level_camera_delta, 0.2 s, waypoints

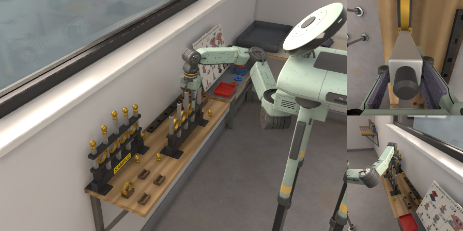R 79 920 1526, -1 100 0, -88 -1 47, 25. Base. Camera 1096, 0 55 84, 100 0 0

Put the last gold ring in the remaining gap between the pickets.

R500495500500500500499 B500500500
